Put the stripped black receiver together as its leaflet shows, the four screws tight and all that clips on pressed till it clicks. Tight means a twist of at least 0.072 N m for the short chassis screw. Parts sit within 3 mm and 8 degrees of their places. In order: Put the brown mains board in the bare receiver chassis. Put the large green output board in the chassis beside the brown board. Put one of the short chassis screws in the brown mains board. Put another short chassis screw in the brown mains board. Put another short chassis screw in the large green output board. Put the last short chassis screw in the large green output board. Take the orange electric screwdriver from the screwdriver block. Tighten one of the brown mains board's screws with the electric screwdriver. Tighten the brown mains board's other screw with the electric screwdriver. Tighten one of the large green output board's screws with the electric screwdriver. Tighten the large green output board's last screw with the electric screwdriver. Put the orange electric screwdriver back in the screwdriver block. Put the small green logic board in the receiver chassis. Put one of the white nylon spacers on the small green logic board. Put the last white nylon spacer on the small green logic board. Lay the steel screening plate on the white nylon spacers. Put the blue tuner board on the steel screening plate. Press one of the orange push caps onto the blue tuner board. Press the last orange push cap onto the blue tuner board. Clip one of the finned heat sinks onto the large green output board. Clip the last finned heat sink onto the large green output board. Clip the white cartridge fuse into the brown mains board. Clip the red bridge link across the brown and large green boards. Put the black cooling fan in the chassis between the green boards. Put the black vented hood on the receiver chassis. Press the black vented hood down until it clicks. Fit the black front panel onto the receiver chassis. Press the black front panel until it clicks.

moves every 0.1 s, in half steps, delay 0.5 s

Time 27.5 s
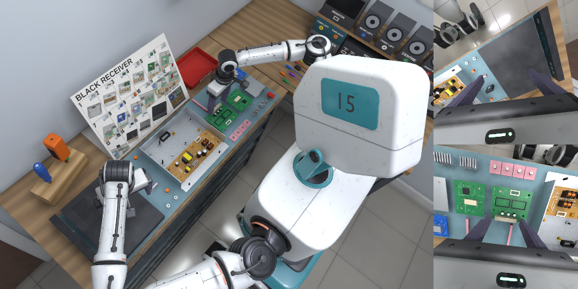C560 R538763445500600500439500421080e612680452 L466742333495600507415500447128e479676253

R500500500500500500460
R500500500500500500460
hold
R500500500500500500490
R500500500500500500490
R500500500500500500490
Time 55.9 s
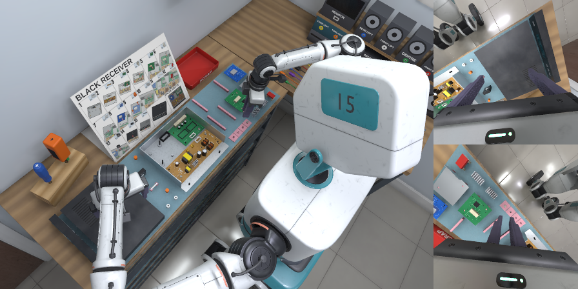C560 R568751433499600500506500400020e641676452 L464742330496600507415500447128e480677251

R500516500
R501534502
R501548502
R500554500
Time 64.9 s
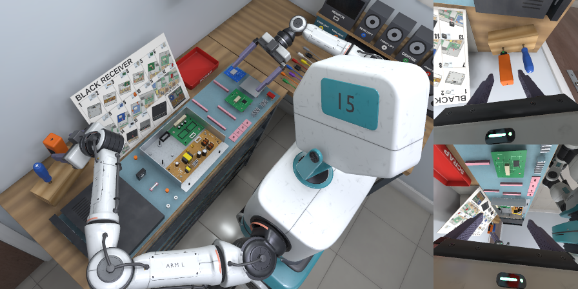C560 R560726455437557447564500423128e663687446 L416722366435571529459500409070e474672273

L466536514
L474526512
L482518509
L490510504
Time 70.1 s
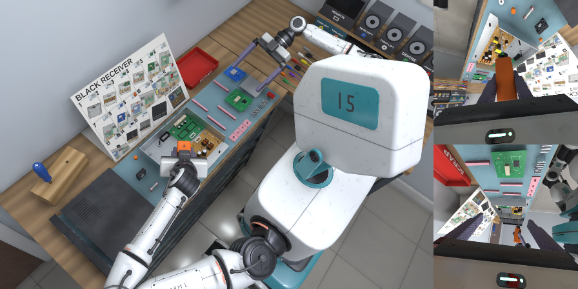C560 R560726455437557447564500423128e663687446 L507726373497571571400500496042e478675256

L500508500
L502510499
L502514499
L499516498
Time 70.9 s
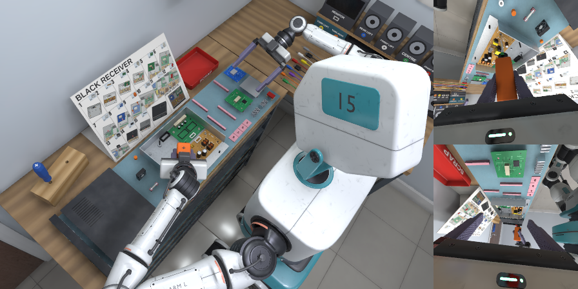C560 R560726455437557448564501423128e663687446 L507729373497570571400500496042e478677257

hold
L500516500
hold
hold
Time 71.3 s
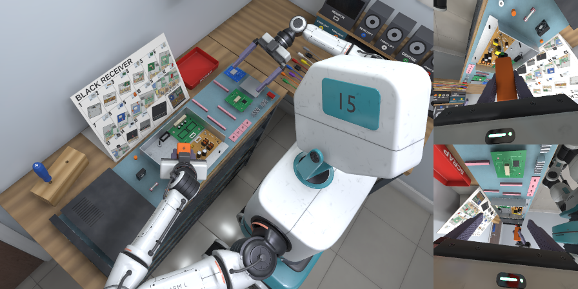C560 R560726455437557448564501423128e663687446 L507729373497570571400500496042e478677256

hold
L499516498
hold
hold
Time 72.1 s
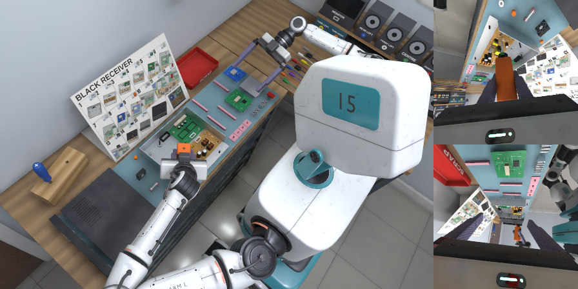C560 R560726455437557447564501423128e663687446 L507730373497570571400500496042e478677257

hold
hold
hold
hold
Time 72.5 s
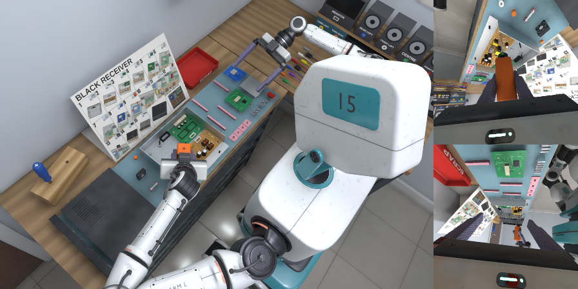C560 R560726455437557448564501423128e663687446 L507730373497570571400500496042e478677257

L500514500
hold
hold
hold
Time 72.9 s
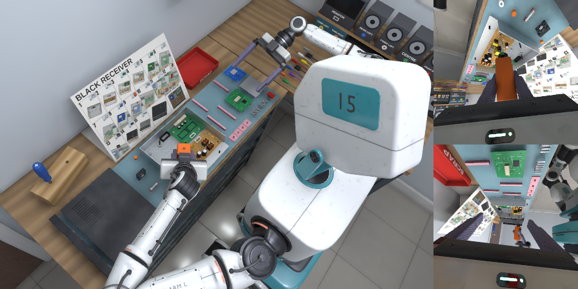C560 R560726455437557447564501423128e663687446 L507730373497570571400500496042e478677257

hold
hold
hold
hold
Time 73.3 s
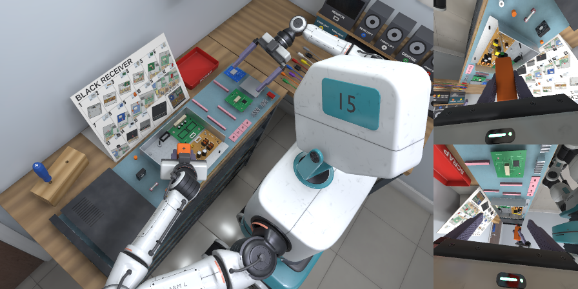C560 R560726455437557448564501423128e663687446 L507730373497570571400500496042e478678257

L500514500
hold
hold
hold
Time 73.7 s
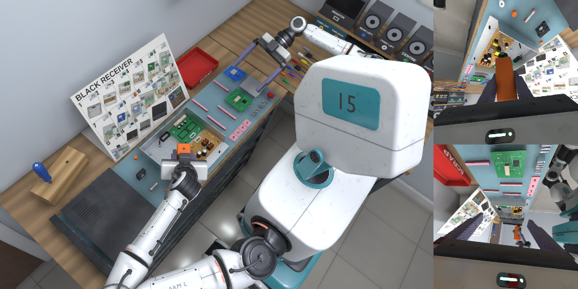C560 R560726455437557447564501423128e663687446 L506730373496570571400500494042e478678257

hold
hold
L500506500498502501500
L499500498498500501500
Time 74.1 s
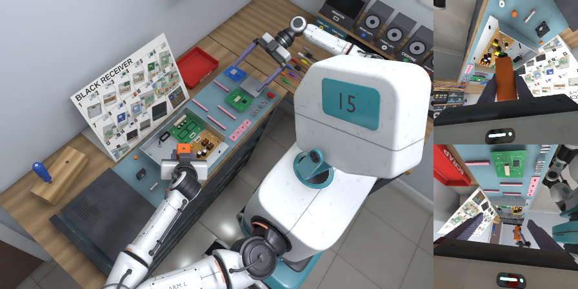C560 R560726455437557447564501423128e663687446 L506730373496570571400500494042e478678257

L497498499498494501500
L496496500497490499500
L496492500498492501500
L498490501500496500500
hold
L500496500500500500500
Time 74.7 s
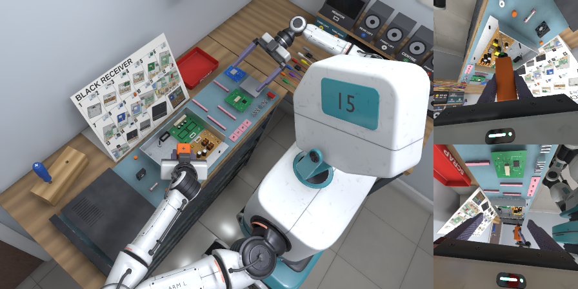C560 R560726455437557447564500423128e663687446 L506730373496570571400500494042e478678257

hold
hold
hold
L500500500
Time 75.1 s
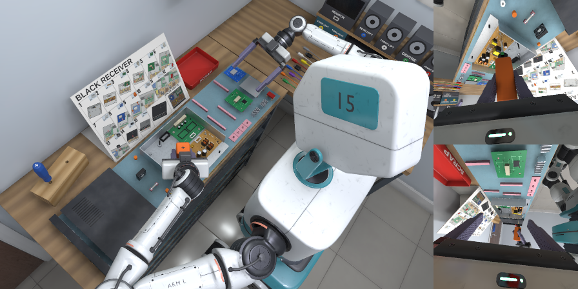C560 R560726455437557447564500423128e663687446 L506729373492571570401500489042e477677259

L500488500
L502468499
L506448510
L516434532500504500500
L530442559500510500500e490454570
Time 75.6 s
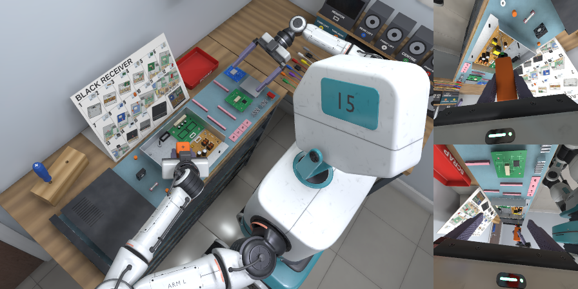C560 R560726455437557447564500423128e663687446 L506729373492571570401500489042e477676259

L544464584503516501500e490460596
L551484598503518501500e493472611
L553494601502516499500
L554500603502516499500
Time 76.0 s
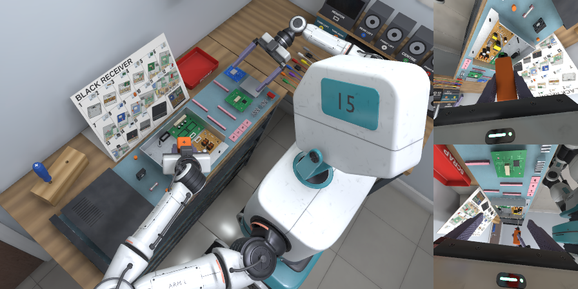C560 R560726455437557447564500423128e663687446 L507721375492571570401500489042e477674260

L553504601503518501500
L549520592503516501500e517506594
L541540576502514499500
L527548549502510499500
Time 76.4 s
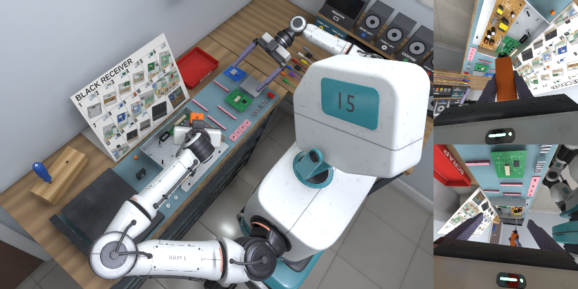C560 R560726455437557448564500423128e663687446 L516714394501571570400500501042e475665280

L508544521
L499530503
L499512498
L499502498
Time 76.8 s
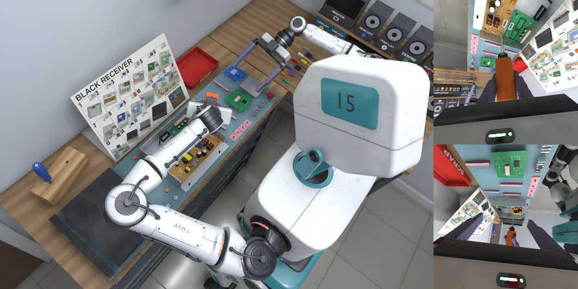C560 R560726455437557448564500423128e663687446 L528717415509571570401500513042e477665305

hold
hold
hold
L496506500
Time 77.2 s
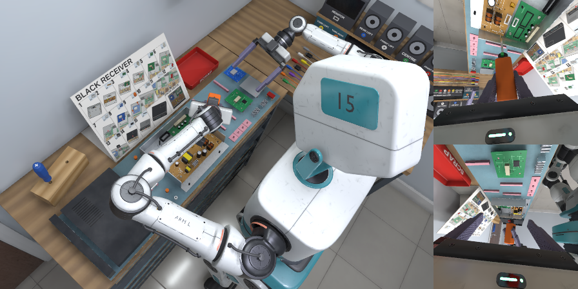C560 R560726455437557447564500423128e663687446 L530725420512570570401501516042e479670312

L492514503
L492514503
L497510499
L499508498
L502510499
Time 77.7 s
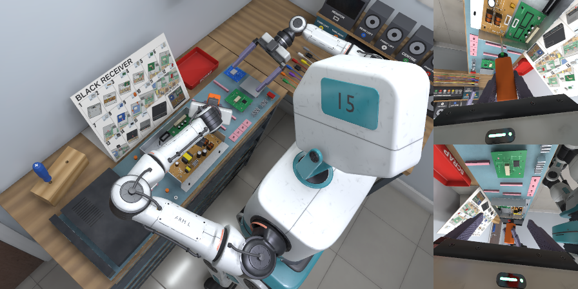C560 R560726455437557447564500423128e663687446 L530726420512570570401501516042e478671312

L500512500
L500518500
hold
hold
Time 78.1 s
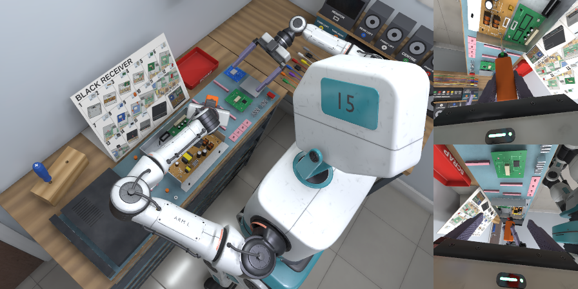C560 R560726455437557447564500423128e663687446 L528729420512570570401501516042e478673312

hold
L499520498
hold
hold
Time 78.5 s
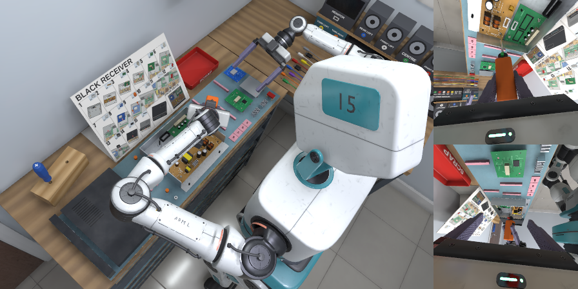C560 R560726454437557448564501423128e663687446 L529729420512570570401500516042e478673312

hold
hold
hold
hold
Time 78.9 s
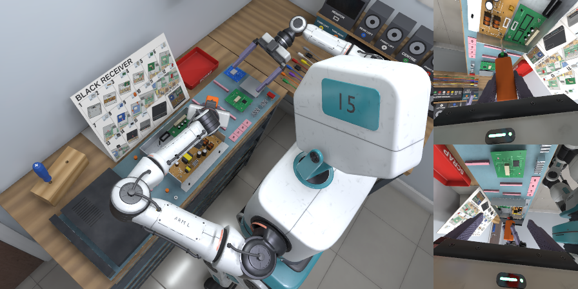C560 R560726454437557448564501423128e663687446 L529729420512570571401500516042e478673312

L498520501
hold
hold
hold
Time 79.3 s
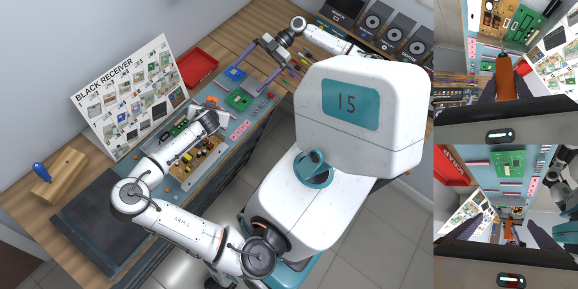C560 R560726455437557448564501423128e663687446 L529729420512570571401500516042e478674312

hold
hold
hold
L500518500
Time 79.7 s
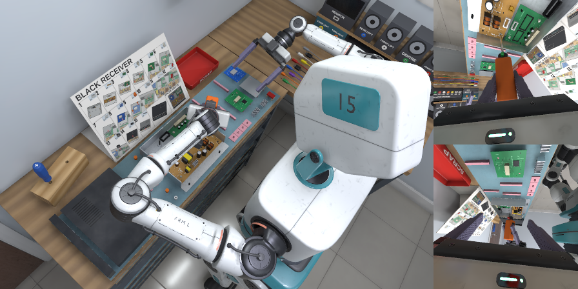C560 R560726454437557448564501423128e663687446 L529730420512570570401501516042e478674312

hold
hold
hold
L499516498
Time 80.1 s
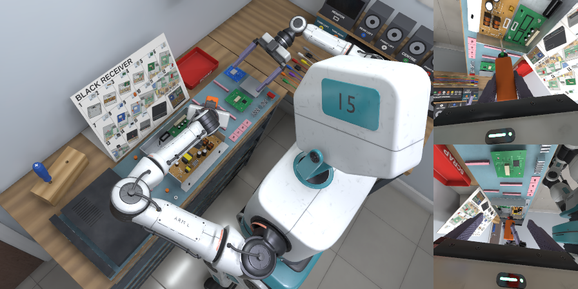C560 R560726455437557448564501423128e663687446 L529730420512570570401501516042e478674312

L499516498498500501500
hold
hold
hold
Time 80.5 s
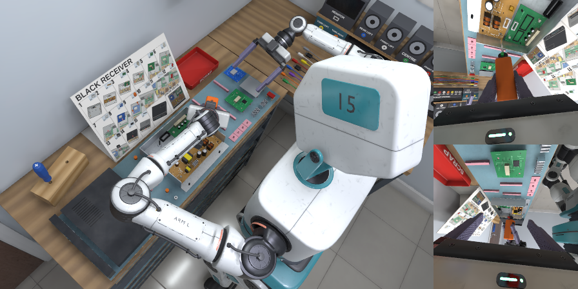C560 R560726455437557448564501423128e663687446 L529730420512570571401501516041e478674312

hold
hold
hold
hold
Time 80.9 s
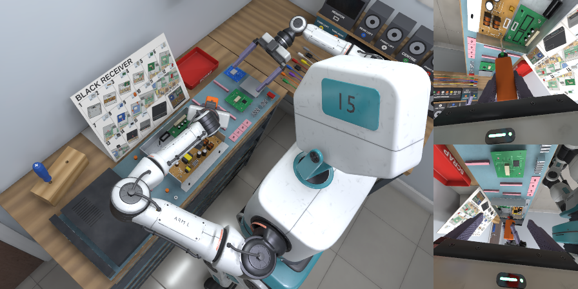C560 R560726455437557448564501423128e663687446 L529730420511570571401500515042e478674312

hold
hold
hold
hold
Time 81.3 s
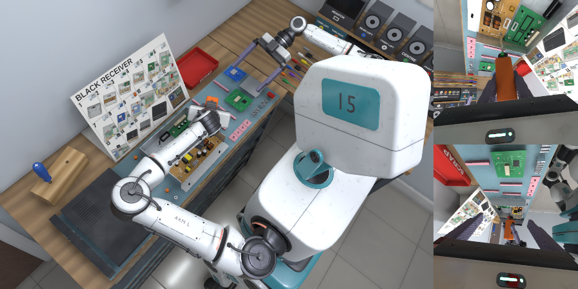C560 R560726455437557448564501423128e663687446 L529730421510570571401500514042e478674312

hold
L499508498498502501500
L499502498498498501500
L497500499498492501500
L497498499498486501500
L497496499498488501500e508486512
L499492498498494501500
L499492498
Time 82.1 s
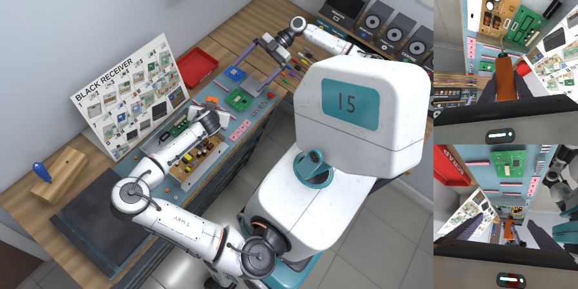C560 R560726455437557447564500423128e663687446 L529730420510570571401501514042e478674312

hold
hold
hold
L500482500
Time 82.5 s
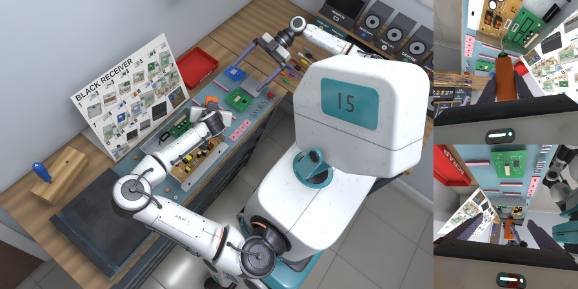C560 R560726455437557447564500423128e663687446 L528730421505570571400501506042e479673314

L500466500
L493450507500504500500
L481448515502508499500
L472480523503510501500
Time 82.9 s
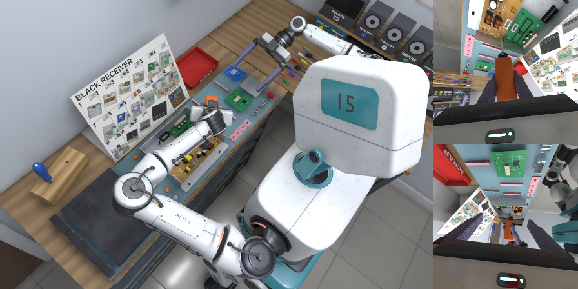C560 R560726455437557447564500423128e663687446 L528729420504571571400500505042e479672314

L470520524501510502500
L482534516501508502500
L495526503
L501514497
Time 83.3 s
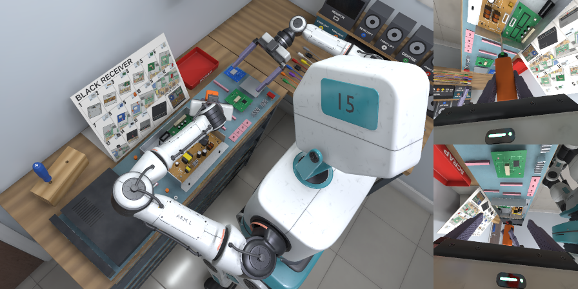C560 R560726455437557447564500423128e663687446 L527721422505570571400500507042e479669313

hold
hold
hold
L503506501
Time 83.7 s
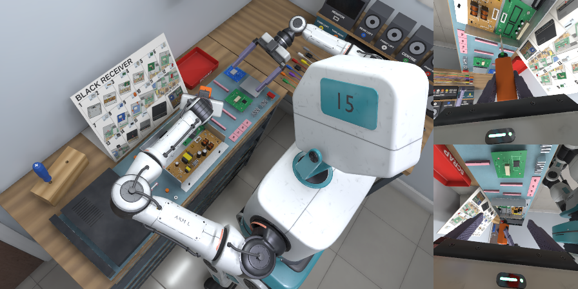C560 R560726455437557447564500423128e663687446 L522725426510570571401500514042e479672313

L503514501e502502506
L500514500e501498502
L500508500e500502500
L502508499
L502508499
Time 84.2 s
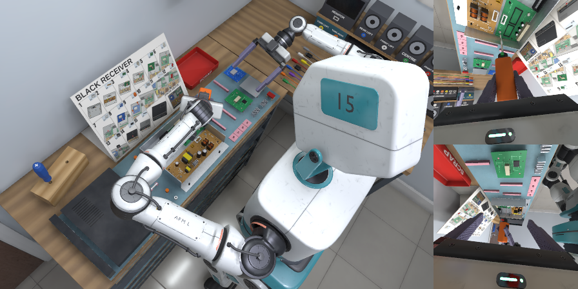C560 R560726455437557447564500423128e663687446 L522726425510570571401499514042e478673313

L499512498
L500516500
L500518500
hold
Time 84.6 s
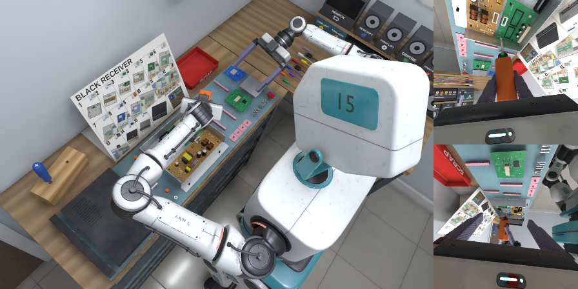C560 R560726455437557447564500423128e663687446 L522729426510570571401499514042e478673313

hold
hold
hold
L498518501
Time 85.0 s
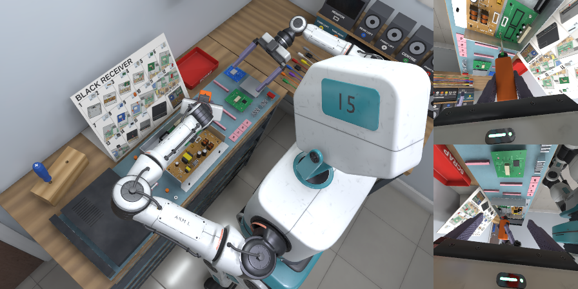C560 R560726454437557448564501423128e663687446 L522729426509570571401499514042e478674313

hold
hold
L500518500
hold
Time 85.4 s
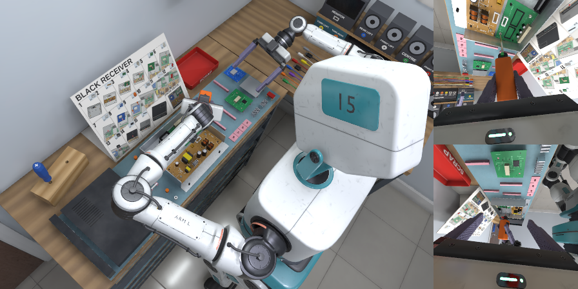C560 R560726454437557448564501423128e663687446 L522729426509570571401499514042e478674313

hold
L498518501
hold
hold
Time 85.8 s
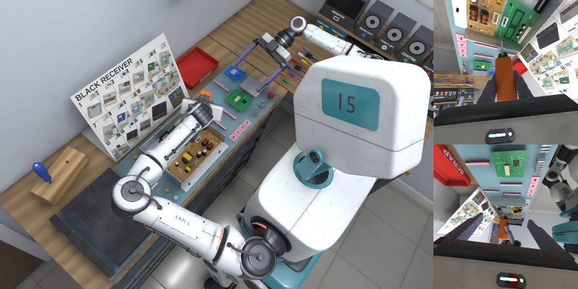C560 R560726455437557448564501423128e663687446 L522729426509570571401499514042e478674313

L500518500
hold
hold
L498518501
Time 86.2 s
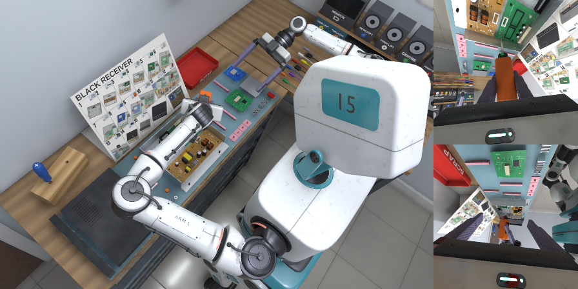C560 R560726455437557448564501423128e663687446 L522730426509570571401499514042e478674313

hold
hold
L500518500
hold
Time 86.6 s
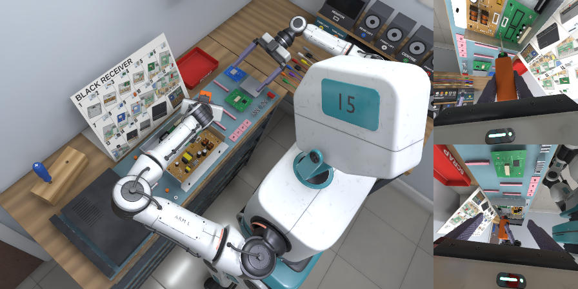C560 R560726455437557448564501423128e663687446 L522730426509570571401499514042e478674313

hold
L498518501499500498500
L499516498
hold
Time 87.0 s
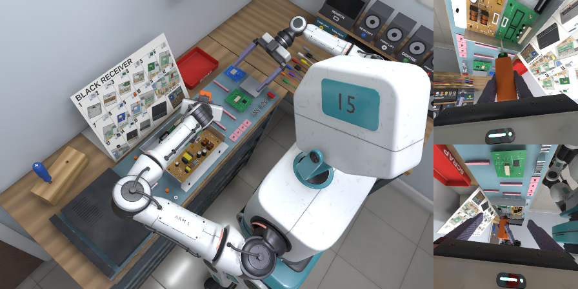C560 R560726455437557448564501423128e663687446 L522730426509570571401499514042e478674313

hold
hold
L500516500
hold
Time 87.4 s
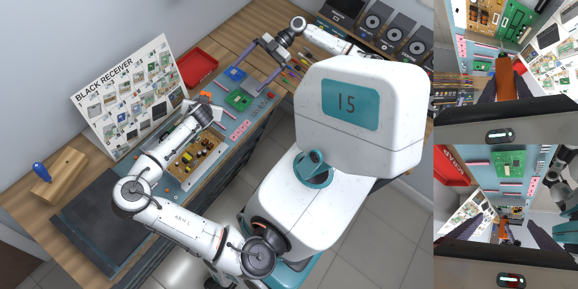C560 R560726455437557448564501423128e663687446 L522730426509570571401499514042e478675313

hold
hold
hold
hold
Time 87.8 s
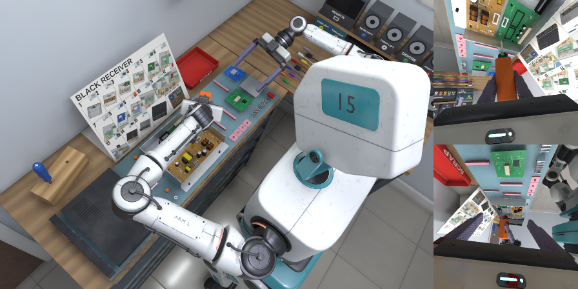C560 R560726455437557448564501423128e663687446 L522730426509569571401499513042e478675313

hold
L502508499499502498500
L500502500500498500500
L500500500500492500500
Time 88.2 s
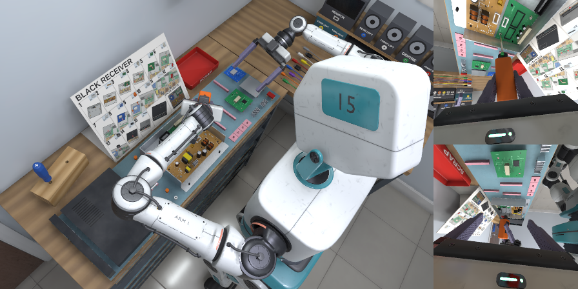C560 R560726455437557448564501423128e663687446 L522730426508569571401500512042e478675313

L497498499499486498500
L497494499499488498500
L500492500
L502492499500498500500
hold
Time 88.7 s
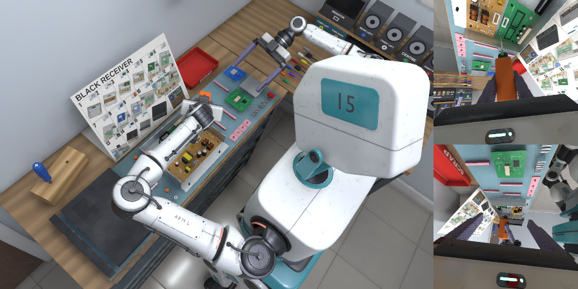C560 R560726455437557447564500423128e663687446 L522730426508570571401500511042e478675313

hold
hold
L499480498
L496458498
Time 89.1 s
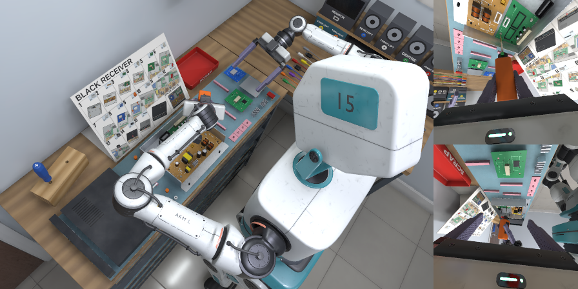C560 R560726455437557447564500423128e663687446 L522730426503570571400500504042e479675315

L477442493e499462479
L453442490500502500500
L426462481
L407488477500504500500
